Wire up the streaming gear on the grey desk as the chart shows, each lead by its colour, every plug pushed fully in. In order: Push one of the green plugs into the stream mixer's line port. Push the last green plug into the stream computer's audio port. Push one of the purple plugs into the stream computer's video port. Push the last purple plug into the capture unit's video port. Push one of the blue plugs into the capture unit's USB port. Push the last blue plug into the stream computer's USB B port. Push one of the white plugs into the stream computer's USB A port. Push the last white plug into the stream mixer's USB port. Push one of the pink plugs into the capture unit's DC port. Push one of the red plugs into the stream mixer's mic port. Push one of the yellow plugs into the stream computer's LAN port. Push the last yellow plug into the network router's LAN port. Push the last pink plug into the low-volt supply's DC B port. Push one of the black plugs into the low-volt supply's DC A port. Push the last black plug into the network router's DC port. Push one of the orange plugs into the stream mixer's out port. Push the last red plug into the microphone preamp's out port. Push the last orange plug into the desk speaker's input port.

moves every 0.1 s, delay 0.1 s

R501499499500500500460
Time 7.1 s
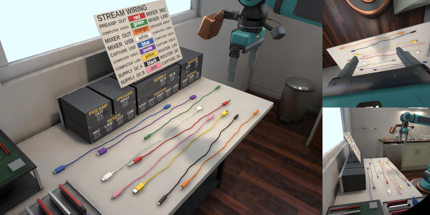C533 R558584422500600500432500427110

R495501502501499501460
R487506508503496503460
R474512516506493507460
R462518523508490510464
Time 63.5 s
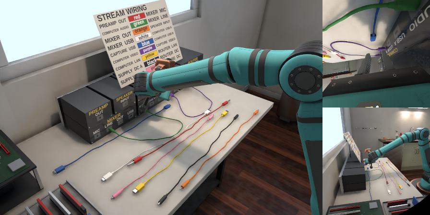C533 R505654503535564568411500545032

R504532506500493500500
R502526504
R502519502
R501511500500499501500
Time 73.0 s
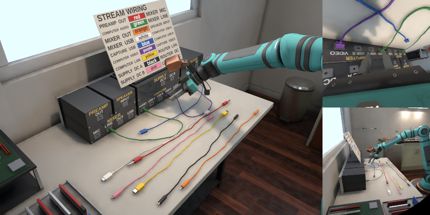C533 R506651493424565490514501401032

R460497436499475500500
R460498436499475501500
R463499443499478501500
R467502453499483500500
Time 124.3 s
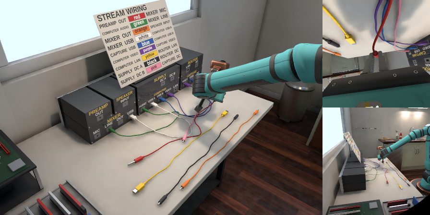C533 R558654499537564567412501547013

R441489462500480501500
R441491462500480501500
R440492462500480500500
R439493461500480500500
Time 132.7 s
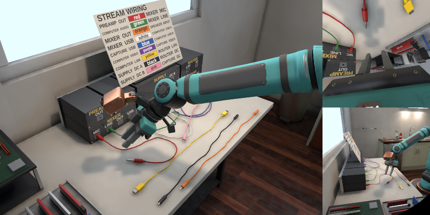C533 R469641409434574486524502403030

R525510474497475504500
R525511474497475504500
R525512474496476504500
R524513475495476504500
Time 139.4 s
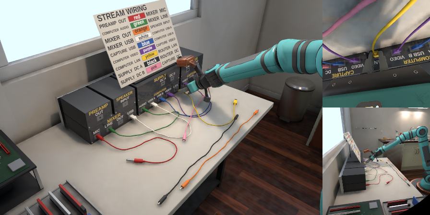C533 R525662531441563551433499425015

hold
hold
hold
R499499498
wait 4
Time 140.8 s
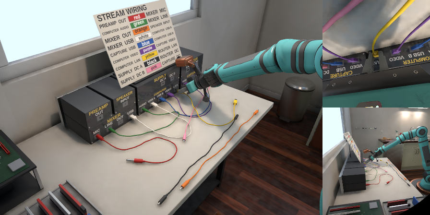C533 R524662532442563551434499425015

R494498505
R492498506
R490498507
R491498507
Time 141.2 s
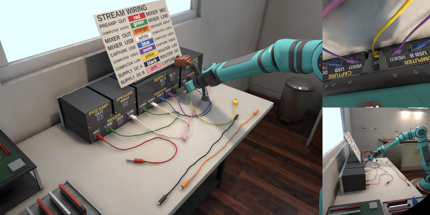C533 R522662534442564551433499425015

R492498506
R494498504
R498498500
R500498498
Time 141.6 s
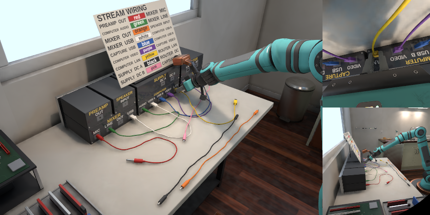C533 R521662535442564551433499425015

hold
R500498498
hold
hold
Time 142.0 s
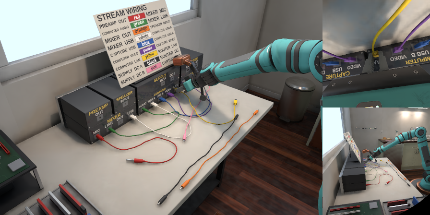C533 R521662535442563551433500426015

R500498498500500500512
hold
hold
hold
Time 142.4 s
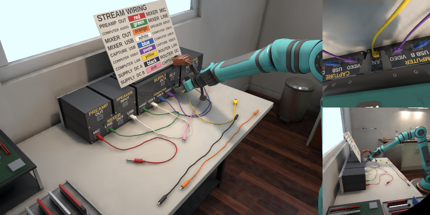C533 R521662534442563551433499426027

R502493497
R505483494
R512473490500502500500
R519468487499506499500
R525470486498510498503
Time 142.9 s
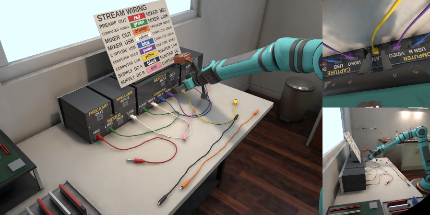C533 R524657533443564552432499426027

R527476487497512497500
R527482488496514496500
R527485488496514496500
R528485488496515496500
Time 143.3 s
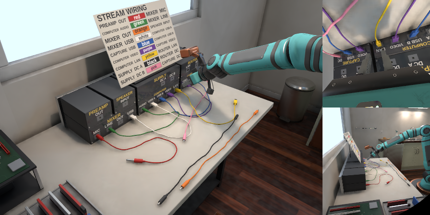C533 R532649528453568557423499437030

R530484487495516497500
R533484487495518497500
R537484485495520497500
R540486484496521497500
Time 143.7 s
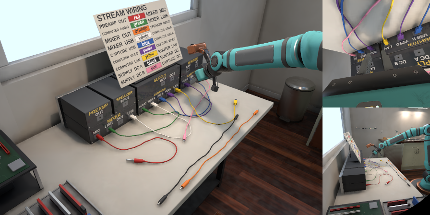C533 R543644524466572560412499452030

R542488482497522498500
R543492482498523498500
R544496482500524499500
R544501482502524499500
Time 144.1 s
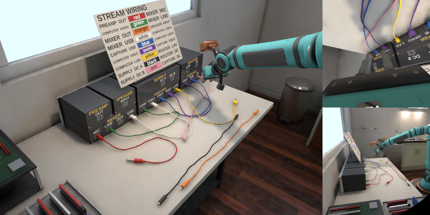C533 R557641519483575564403499476030

R543505482504524500500
R542509482505523499500
R541512481506523499500
R540513482507522499500
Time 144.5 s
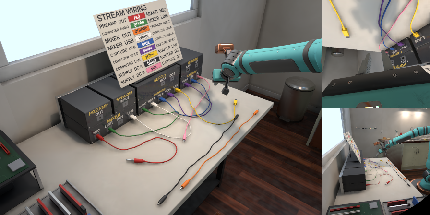C533 R571643513502572569400499503030

R539514482507522498500
R536514486506520498500
R530515493505516498500
R523513499504512498500
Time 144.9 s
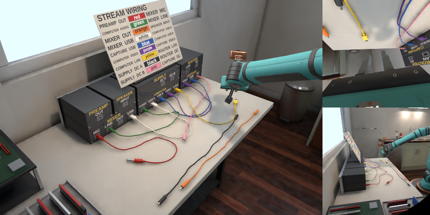C533 R584648509520566572404499527030

R515511504
R509507505
R505504504
R502502502
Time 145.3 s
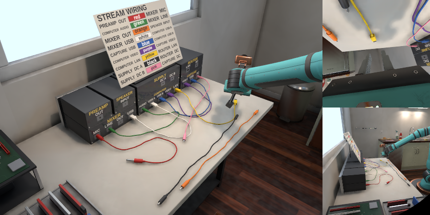C533 R589652510526564572406500534030

hold
hold
hold
R502509503500498500500
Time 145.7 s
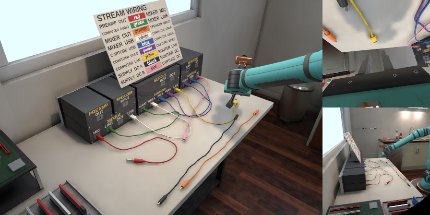C533 R589653510526564572406500535030

R502520506500497500500
R503530507500496500500
R502533506500496500500
R502527503
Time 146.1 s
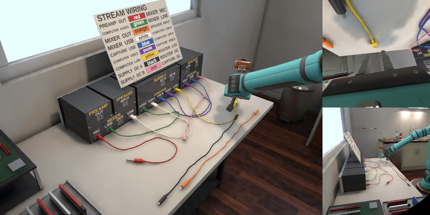C533 R590661513524564573405500531030

R501519501
R500511500
R500505499
hold
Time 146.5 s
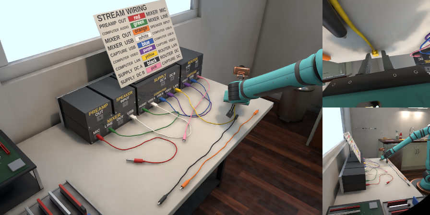C533 R590667513523564573405500530030

R500500499
R500499499
R500499499500500500470
hold
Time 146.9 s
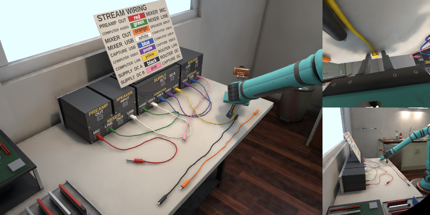C533 R590667513523564573405500530017

hold
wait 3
R499486499500498500500
R498474501500496500500
R492462505498491501500
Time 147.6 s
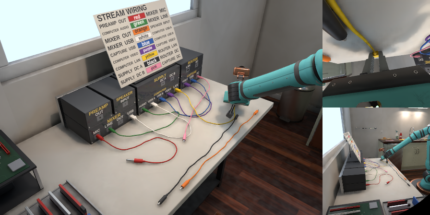C533 R590665514522565573404500529015

R486459510496486501500
R479462516495483502500
R476467518494482501500
R475471518494482501500
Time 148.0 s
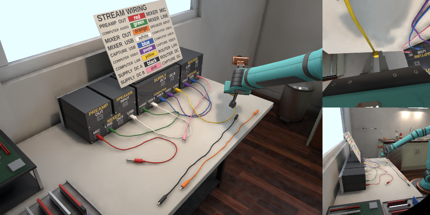C533 R585653517510568572401500514015

R475473518494482501500
R474473519495482501500
R472475520495481500500
R469477522497479500500
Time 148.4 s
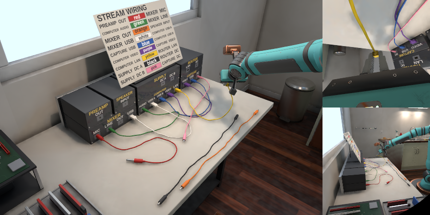C533 R577644524496574568400500493015

R468480523499478500500
R467482523501477501500
R467486523503477502500
R468491522505477503500
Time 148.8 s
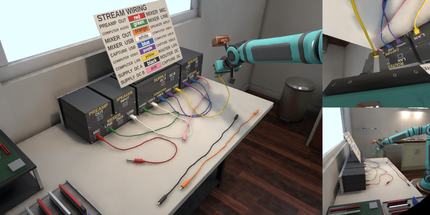C533 R566638532479575563405500468015

R470495520506478503500
R472498519507480504500
R472500518507481505500
R472503519507481505500
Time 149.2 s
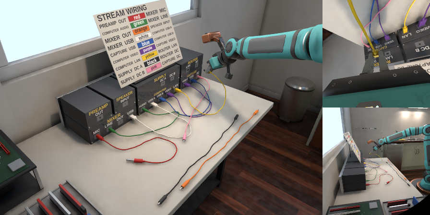C533 R555637539461570560416500446015

R472506519506481505500
R475512519505483504500
R478516518503487503500
R482515514501491501500
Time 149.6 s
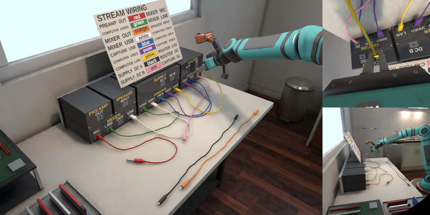C533 R546640546446564555429500430015

R487509510
R491503505
R495500503
hold
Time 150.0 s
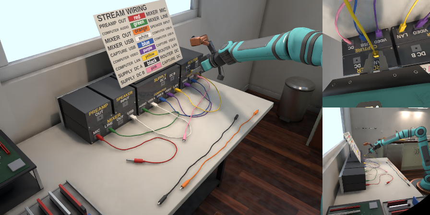C533 R542643550443564552433500426015

hold
hold
hold
R499498499500499501500
R499498500499499502500
